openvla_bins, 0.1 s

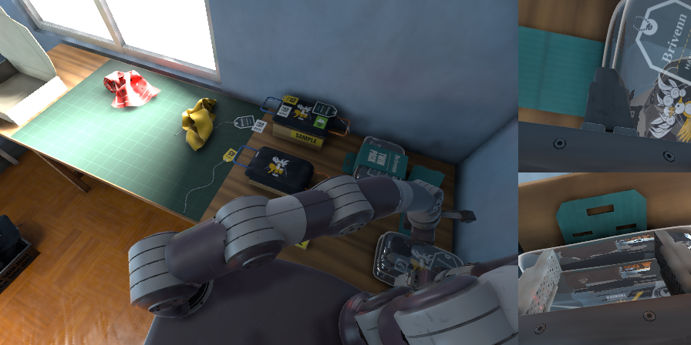R 416 310 655, 3 48 88, -92 -34 21, 94. L 473 194 721, 45 62 65, -39 78 -48, 0. Base. Camera 777, 0 -54 -84

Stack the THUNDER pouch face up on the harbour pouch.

127 130 128 129 128 127 255 129 127 130 128 128 128 0 128 128 128
